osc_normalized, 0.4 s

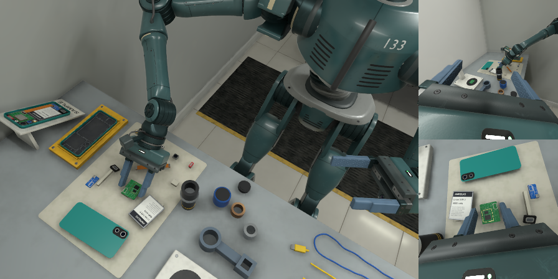R 553 -312 24, 67 6 -74, 8 -100 0, 50. L 402 103 277, 49 -87 -7, -83 -44 -36, 110. Base. Camera 808 -13 773, -54 -24 -81, -53 84 11

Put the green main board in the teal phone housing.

[0.002, -0.002, 0.021, 0.001, -0.001, -0.007, 0.33, 0.000, 0.000, 0.000, 0.000, 0.000, 0.000, -1.00, 0.000, 0.000, 0.000]
